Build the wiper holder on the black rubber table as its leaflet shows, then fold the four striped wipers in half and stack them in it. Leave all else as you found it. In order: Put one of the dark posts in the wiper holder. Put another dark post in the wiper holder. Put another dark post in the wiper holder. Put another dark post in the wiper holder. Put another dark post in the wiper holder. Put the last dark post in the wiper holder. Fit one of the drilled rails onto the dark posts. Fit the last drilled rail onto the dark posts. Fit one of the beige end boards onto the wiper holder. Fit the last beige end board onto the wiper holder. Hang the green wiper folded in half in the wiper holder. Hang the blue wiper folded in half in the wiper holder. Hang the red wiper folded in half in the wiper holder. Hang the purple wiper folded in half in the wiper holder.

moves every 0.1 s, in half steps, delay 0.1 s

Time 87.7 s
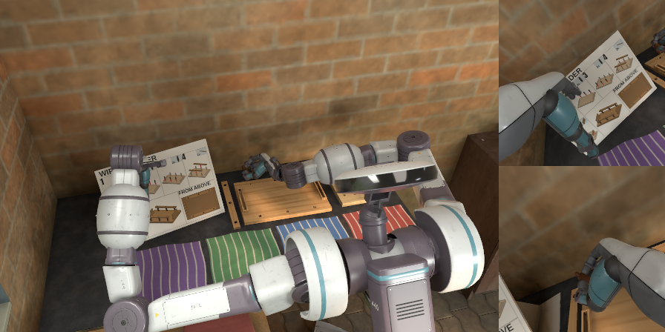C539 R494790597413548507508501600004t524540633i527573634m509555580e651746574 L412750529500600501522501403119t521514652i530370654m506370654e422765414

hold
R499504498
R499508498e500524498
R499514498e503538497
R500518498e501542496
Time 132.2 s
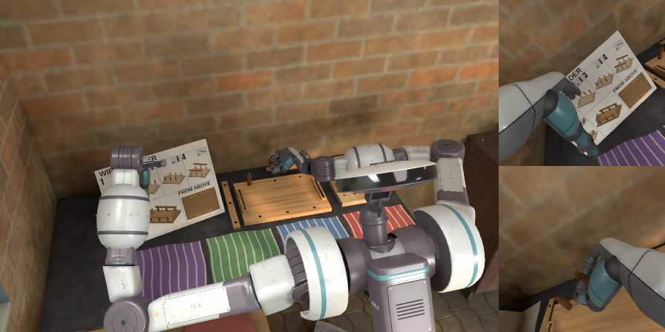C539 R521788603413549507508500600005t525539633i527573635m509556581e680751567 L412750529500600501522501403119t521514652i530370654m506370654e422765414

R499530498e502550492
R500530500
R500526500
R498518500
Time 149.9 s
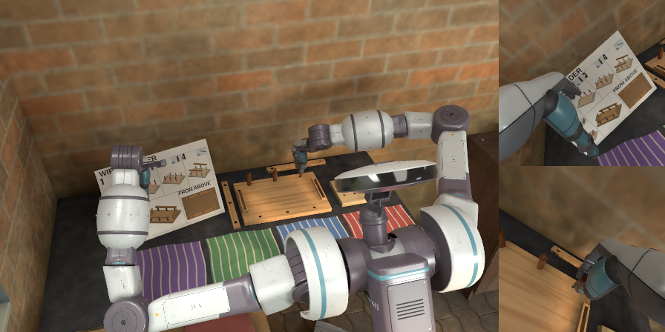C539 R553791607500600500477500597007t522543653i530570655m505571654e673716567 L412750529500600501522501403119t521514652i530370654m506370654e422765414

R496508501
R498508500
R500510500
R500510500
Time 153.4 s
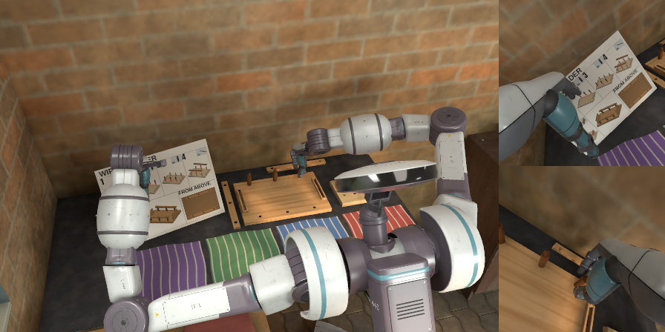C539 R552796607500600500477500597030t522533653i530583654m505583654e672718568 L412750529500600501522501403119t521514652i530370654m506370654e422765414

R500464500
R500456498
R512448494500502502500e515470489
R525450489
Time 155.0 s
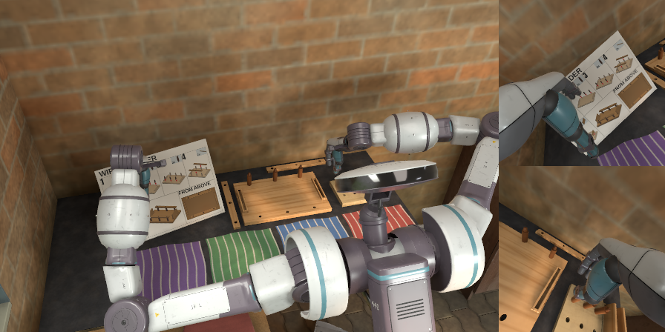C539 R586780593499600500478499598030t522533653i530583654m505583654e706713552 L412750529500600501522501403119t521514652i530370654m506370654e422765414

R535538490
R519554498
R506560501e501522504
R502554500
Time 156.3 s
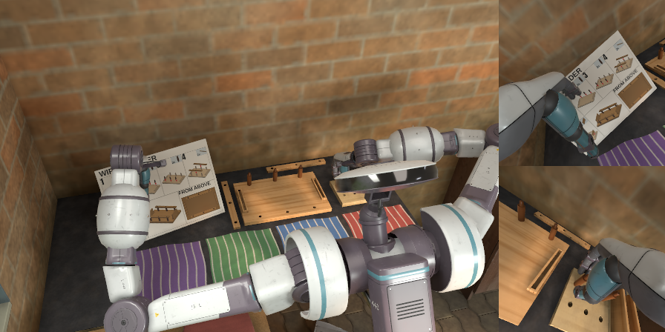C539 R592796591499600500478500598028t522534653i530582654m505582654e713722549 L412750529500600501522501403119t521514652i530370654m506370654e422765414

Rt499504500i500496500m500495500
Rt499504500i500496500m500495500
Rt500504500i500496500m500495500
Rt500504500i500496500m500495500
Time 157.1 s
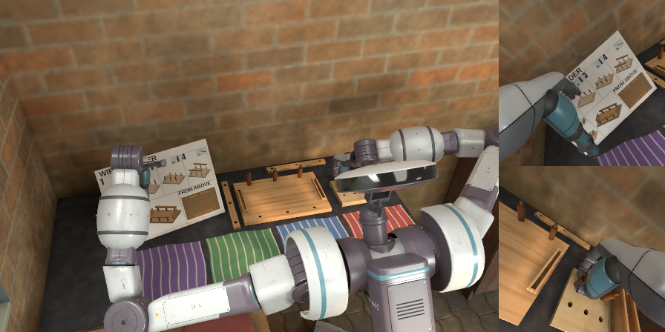C539 R592796591499600500478500598010t521542654i530573655m505571655e713722549 L412750529500600501522501403119t521514652i530370654m506370654e422765414

Rt500506498i500498499m500498499
Rt501512497i500496498m500496498
Rt501510497
hold
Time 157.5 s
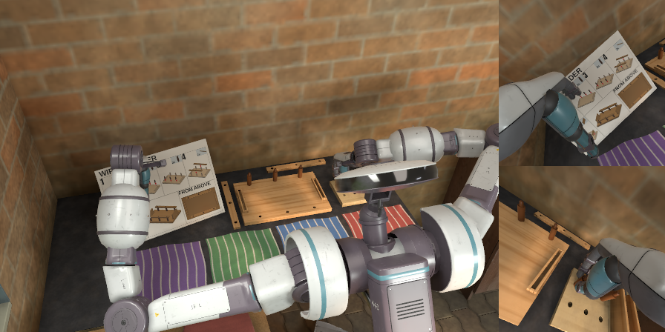C539 R592796591499600500478500598008t522543653i530572654m505571655e713722549 L412750529500600501522501403119t521514652i530370654m506370654e422765414

hold
R500490500t500507498m500496499
R500478500
R496464499500498498500
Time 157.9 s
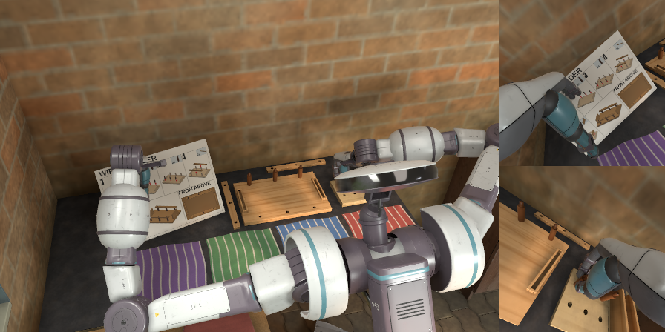C539 R592795591499600500478500598008t522544653i530572654m505571655e713722549 L412750529500600501522501403119t521514652i530370654m506370654e422765414

R489458495e489470502
R470460487
R454468479
R441476472
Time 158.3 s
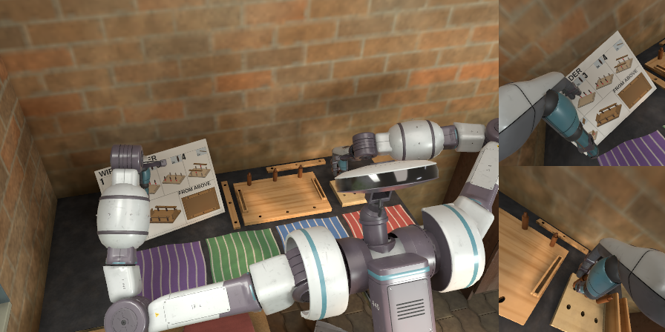C539 R589787589500600500477500597007t522544653i530572654m505571655e711717549 L412750529500600501522501403119t521514652i530370654m506370654e422765414

R437478471e443476532
R437484469e435478532
R436492467e435480532
R436498467e429488533
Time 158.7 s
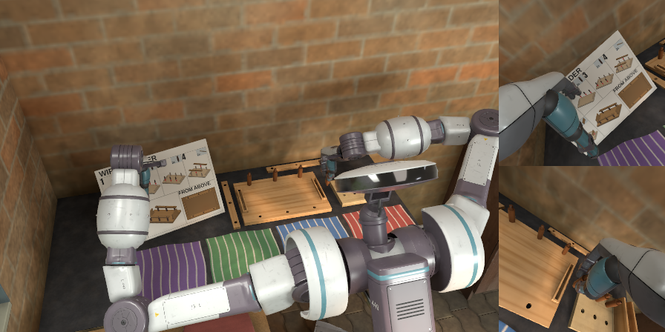C539 R576783583500600500477500597007t522544653i530572654m505571655e700713555 L412750529500600500522500403119t521514652i530370654m506370654e422765414

R433500468e429484531
R435500469
R433500468
R435500469m501495498
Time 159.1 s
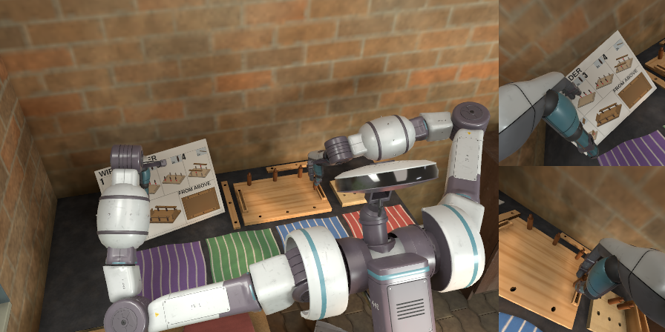C539 R563783576500600500477500597007t522544653i530572654m505571655e685710562 L412750529500600500522500403119t521514652i530370654m506370654e422765414

R433500468e423486521
R436500467
R434498466
R435500469
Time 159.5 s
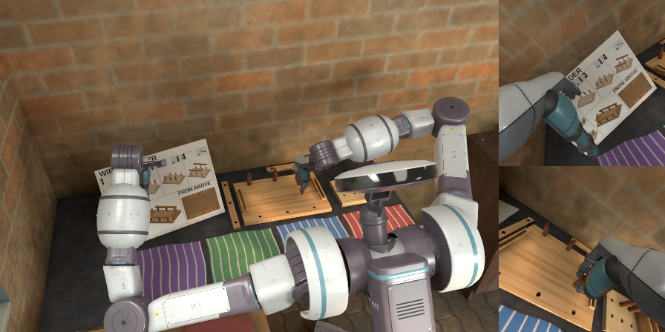C539 R550783570500600500477500597007t522544653i530572654m506571655e670708566 L412750529500600500522500403119t521514652i530370654m506370654e422765414

R435500469e422490511
R435502469
R433500468
R434502466
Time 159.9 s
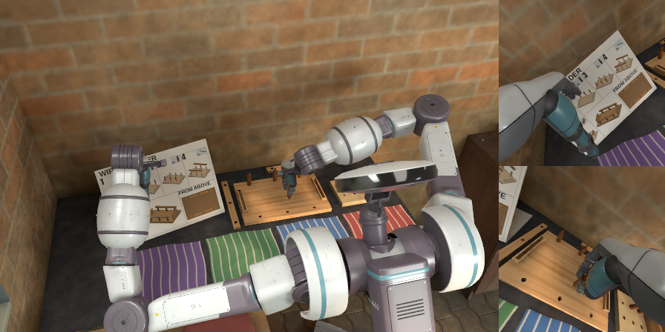C539 R536784563500600500477500597007t522544653i530572654m506571655e654706569 L412750529500600500522500403119t521514652i530370654m506370654e422765414

R436504467e423498503
R436508465e420494498
R436508465
R436510465
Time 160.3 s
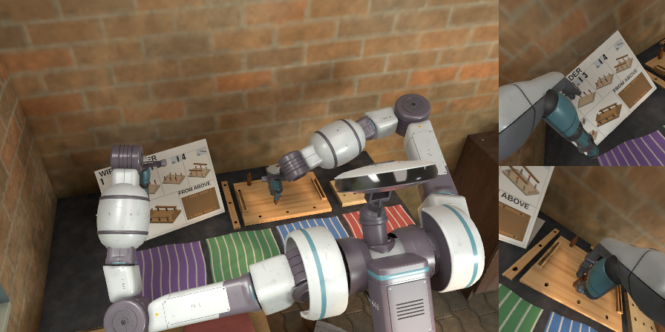C539 R523785556500600500477500597007t522544653i530572654m506571655e638706570 L412750529500600500522500403119t521514652i530370654m506370654e422765414

R440510468
R449518472e436506493
R462522479
R476524486
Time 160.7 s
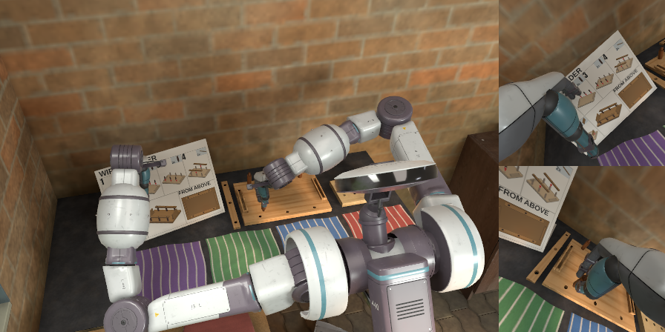C539 R511788550501600500477500597007t522544653i530572654m506571655e621708568 L412750529500600501522501403119t521514652i530370654m506370654e422765414

R489522495
R496514499
hold
hold
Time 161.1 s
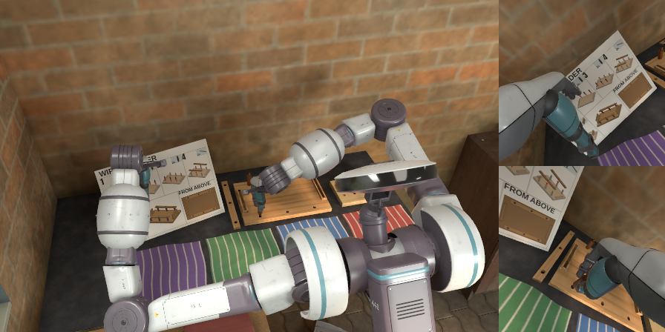C539 R509791549500600500477500597007t522544653i530572654m506571655e619710569 L412750529500600501522501403119t521514652i530370654m506370654e422765414

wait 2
R498502501
R498504501
R498508500
R500508500
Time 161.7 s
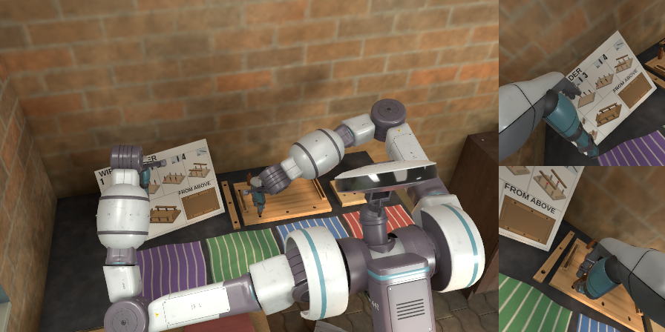C539 R509791549500600500477500597007t522544653i530572654m506571655e619710569 L412750529500600501522501403119t521514652i530370654m506370654e422765414

R500510500
R500510500
R500510500
R500510500
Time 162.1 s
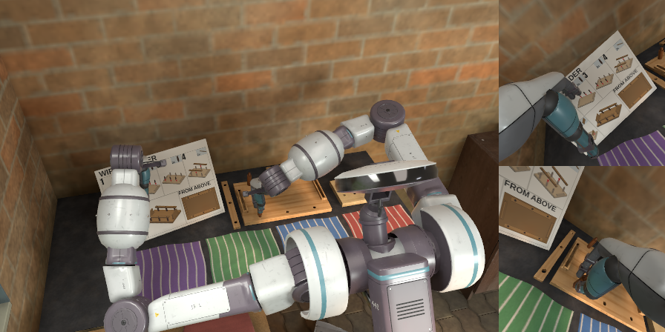C539 R509793549500600500477500597007t522544653i530572654m506571655e618712569 L412750529500600501522501403119t521514652i530370654m506370654e422765414

R500510500
R500510500m500494497
R500508500
R500506500
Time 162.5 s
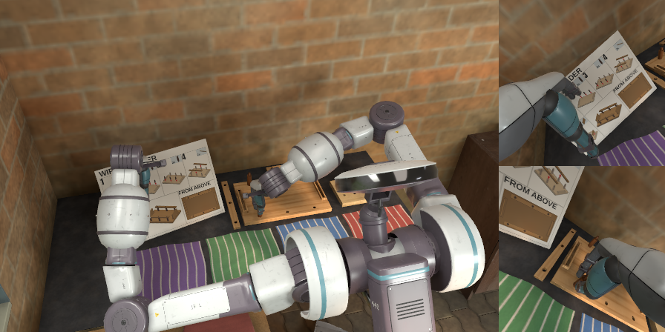C539 R509795549500600500477500597007t522544653i530572654m506571655e618713569 L412750529500600501522501403119t521514652i530370654m506370654e422765414

R500506500
R500506500
R500508500t501508498i499496499
R500500500t501509498i499495499
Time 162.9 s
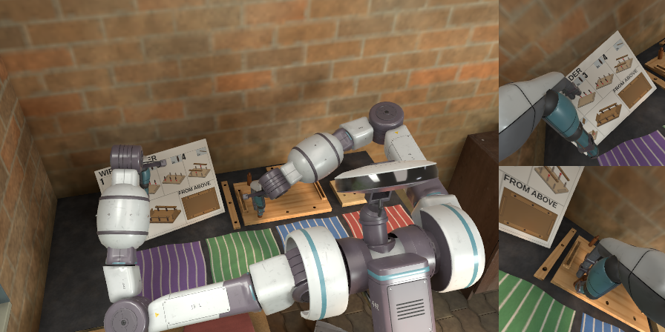C539 R509796549500600500477500597007t522544653i530572654m505570654e618714569 L412750529500600501522501403119t521514652i530370654m506370654e422765414

hold
hold
Rt500510497
hold
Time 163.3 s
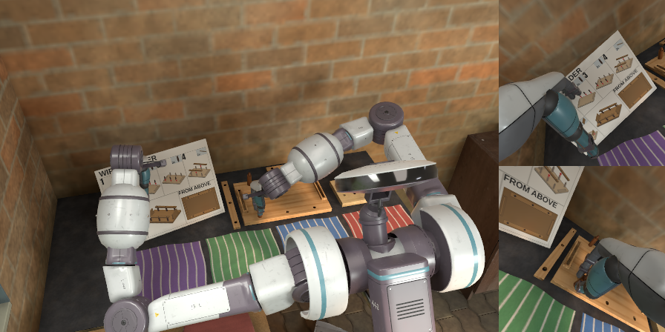C539 R509796549500600500477500597007t522544653i530572654m505570654e618714569 L412750529500600501522501403119t521514652i530370654m506370654e422765414

hold
Rt500505499i500498499m501497499
Rt500499500i500499500m500499500
Ri500501500m500501500
Rt500499500
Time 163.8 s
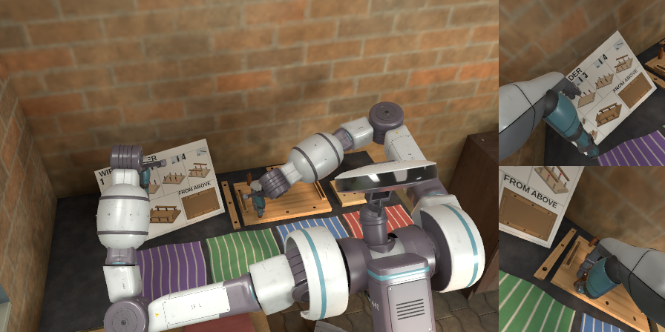C539 R509796549500600500477500597008t522542654i530572654m505570655e618714569 L412750529500600501522501403119t521514652i530370654m506370654e422765414

Ri500502500m500502500
Rt500499500
Rt500495500i500505500m500506500
Rt500491500i500509500m500511500
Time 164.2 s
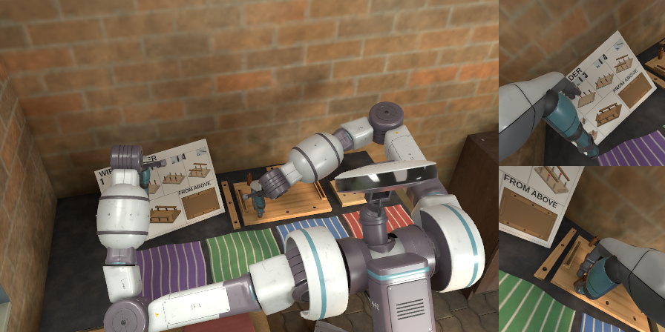C539 R509796549500600500477500597012t522541654i530574655m505572655e618714569 L412750529500600501522501403119t521514652i530370654m506370654e422765414

Rt499492500i500509500m500511500
Rm501507500
Ri500502500
hold
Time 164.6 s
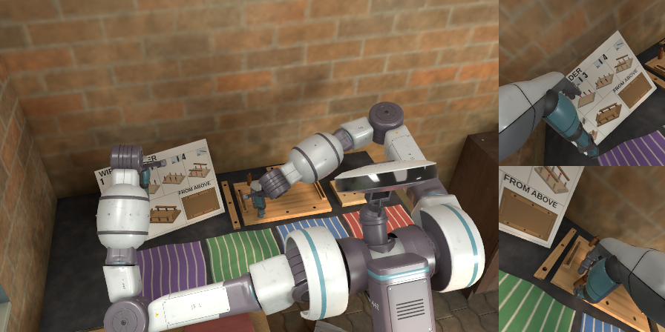C539 R509796549500600500477500597030t521533654i530583654m506584655e618714569 L412750529500600501522501403119t521514652i530370654m506370654e422765414

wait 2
R500490500
R500478500
R500462500
R504454501
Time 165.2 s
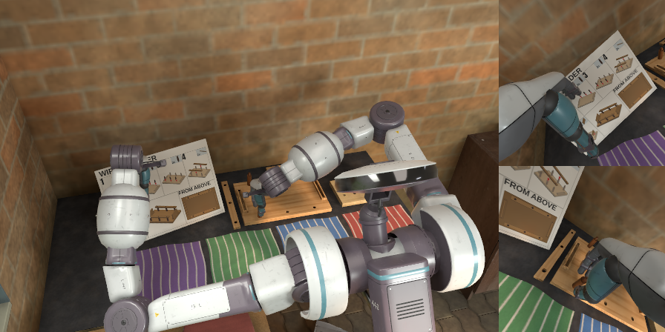C539 R509793549500600500477500597030t521533654i530583654m506584655e618713569 L412750529500600501522501403119t521514652i530370654m506370654e422765414

R513448507e523470497
R525450514e537468498
R541456520e553470500
R552464524e565482503
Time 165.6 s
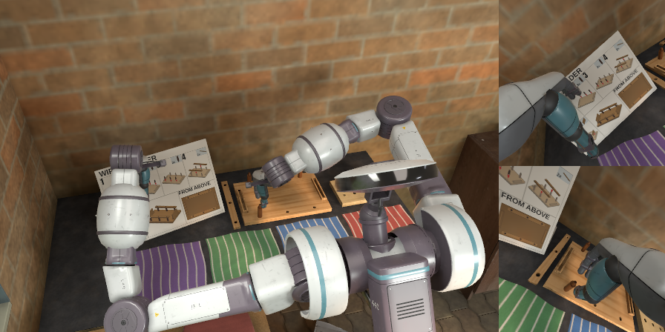C539 R514782551500600500477500597030t521533654i530583654m506584655e626706569 L412750529500600501522501403119t521514652i530370654m506370654e422765414

R559476528e569486502
R561490530
R563498531
R563500531
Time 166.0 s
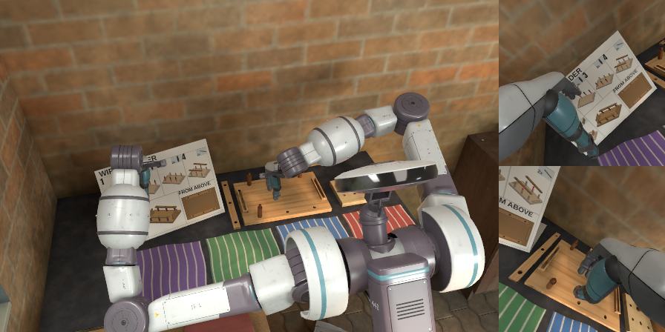C539 R526779557500600500477500597030t521533654i530583654m506584655e640705569 L412750529500600501522501403119t521514652i530370654m506370654e422765414

R565500529e575500497
R565502529e575500495
R565500529e576502493
R563500531e574508492
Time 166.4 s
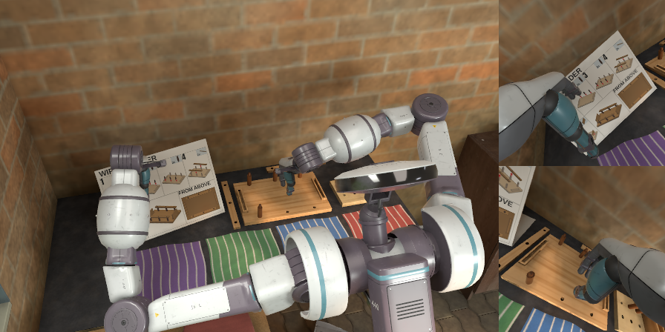C539 R537779563500600500477500597030t521533654i530583654m506584655e652705569 L412750529500600501522501403119t521514652i530370654m506370654e422766414

R563502531e576506489
R565502531e573510486
R565502529e575512485
R563498531500502500500e574508482
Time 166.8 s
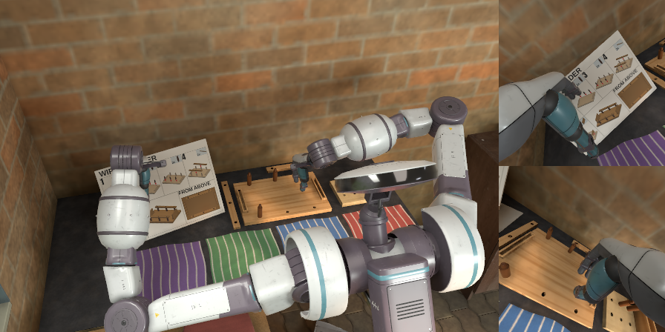C539 R550779569500600500477500597030t521533654i530583654m506584655e668707567 L412750529500600501522501403119t521514652i530370654m506370654e422766414

R565502529e570510479
R565500529e575508476
R565500531e574510474
R563502531e572514474
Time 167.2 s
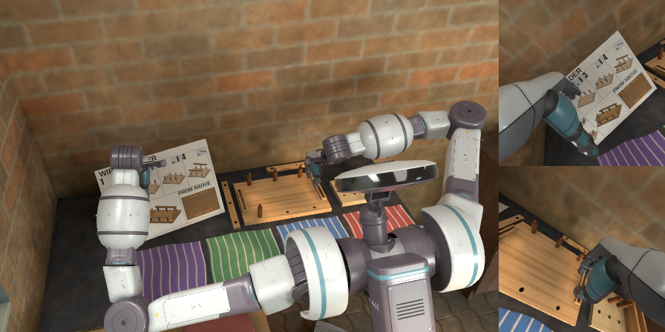C539 R563779575500600500478500597030t521533654i530583654m506584655e683709563 L412750529500600501522501403119t521514652i530370654m506370654e422765414

R565504529e570516471
R563502529e569512469
R565500531e565510466
R565500531e561512465
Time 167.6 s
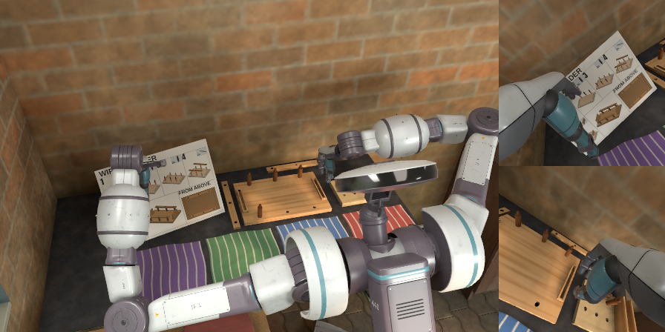C539 R576780581500600500478500597030t521533654i530583654m506584655e697712557 L412750529500600501522501403119t521514652i530370654m506370654e422765414

R565500531e564516463
R563502529e562518463
R563502529e558518462
R563504529e554514461
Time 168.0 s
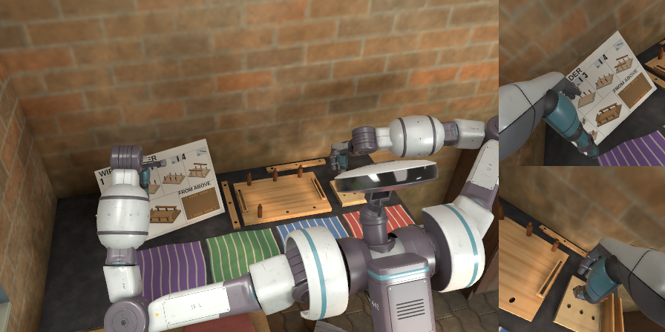C539 R589780587500600500478500597030t521533654i530583654m506584655e710715549 L412750529500600501522501403119t521514652i530370654m506370654e422765414

R561506529
R556514525
R539534517
R522552509
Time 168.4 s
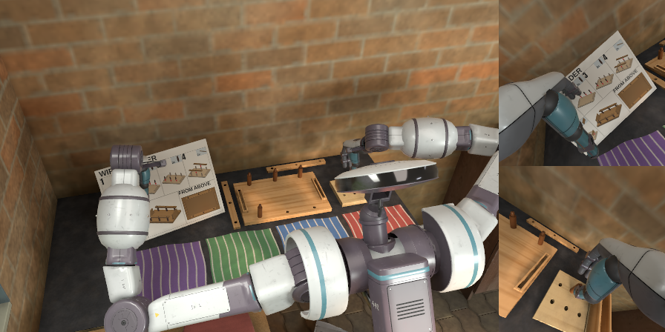C539 R601782593500600500478500597030t521533654i530583654m506584655e720718542 L412750529500600501522501403119t521514652i530370654m506370654e422765414

R507560504e504522501
R502556500e497518505
R498542500e497514505
R500528500e499514504
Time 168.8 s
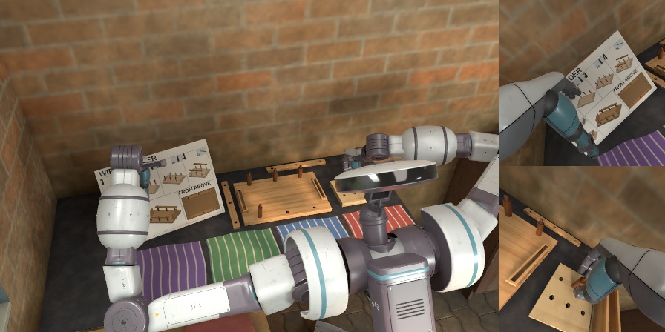C539 R603793594500600500478500597030t521533654i530583654m506584655e722723541 L412750529500600501522501403119t521514652i530370654m506370654e422765414

R502516500e502508500
R500504500
hold
hold
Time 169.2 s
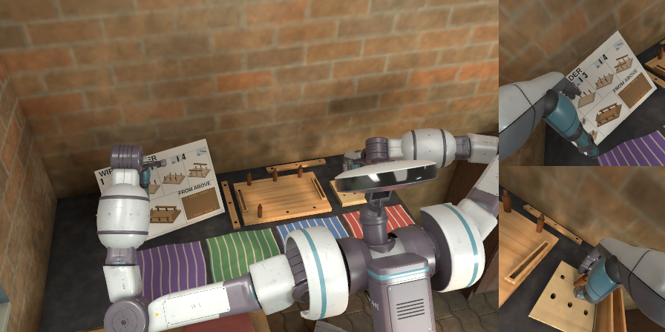C539 R603796594500600500478500597030t521533654i530583654m506584655e722725542 L412750529500600501522501403119t521514652i530370654m506370654e422765414

hold
Rt500505500i500497500m500496500
Rt500507500i500495500m500495500
Rm500495500
Rt500506500i500495500m500495500
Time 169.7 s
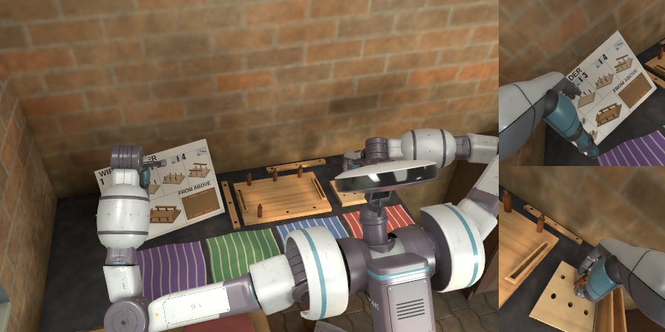C539 R603796594500600500478500597022t521537654i530580655m506580655e722725542 L412750529500600501522501403119t521514652i530370654m506370654e422765414

Rt500505500i500495500m500495500
Rt500505500i500495500m500495500
Rt500505500i500495500m500495500
Rt500505500i500495500m500495500
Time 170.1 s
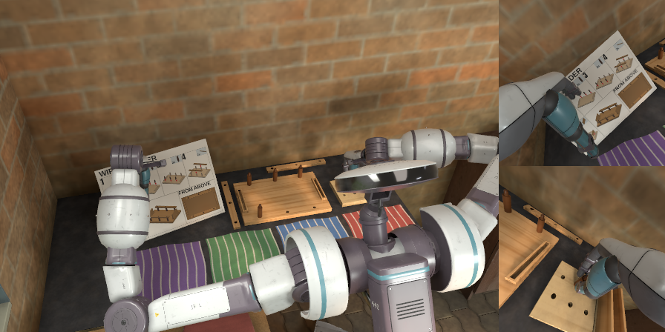C539 R603796594500600500478500597011t522543654i530574655m506575655e722725542 L412750529500600501522501403119t521514652i530370654m506370654e422765414

Rt500500499i500497500m500500499
R500502500t500506498i500498499m500498499
Rt501510496i500496498m500497498
Rt501512497i500495498
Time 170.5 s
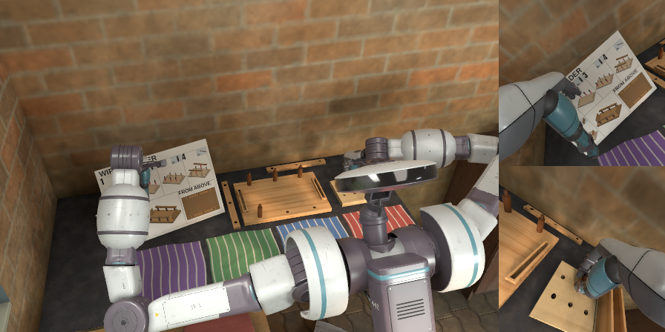C539 R603796594500600500478500597009t521544653i530572655m506574655e722725542 L412750529500600501522501403119t521514652i530370654m506370654e422765414

Rt501509498i500496499
hold
Rt500507498
Ri499495498
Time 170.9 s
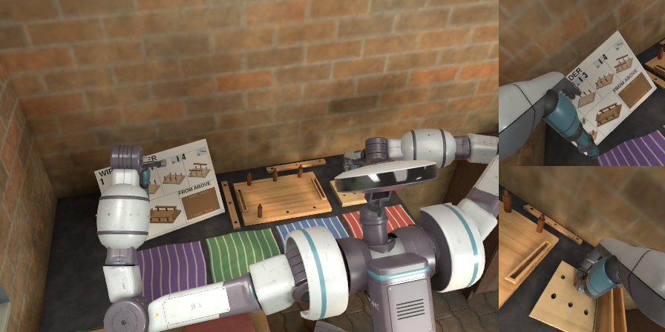C539 R603796594500600500478500597007t522545653i530572655m506574655e722725542 L412750529500600501522501403119t521514652i530370654m506370654e422765414

hold
R500498500
R500490500
R500478500
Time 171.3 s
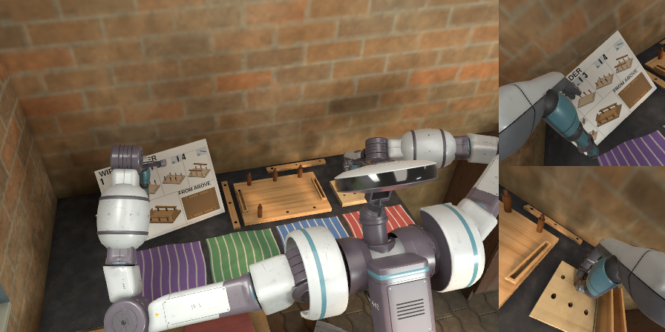C539 R603796594500600500478500597008t521545653i530572654m506574655e722725542 L412750529500600501522501403119t521514652i530370654m506370654e422765414

R496466499
R491458496500498500500
R472460487e481472512
R454470477
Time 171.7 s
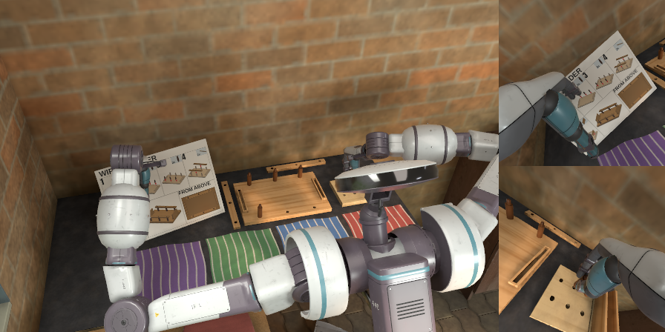C539 R602789593500600500477500597008t521545653i530572654m506574655e722723541 L412750529500600501522501403119t521514652i530370654m506370654e422765414

R441476472
R437480471
R437484469e444480538
R438490467e444476536
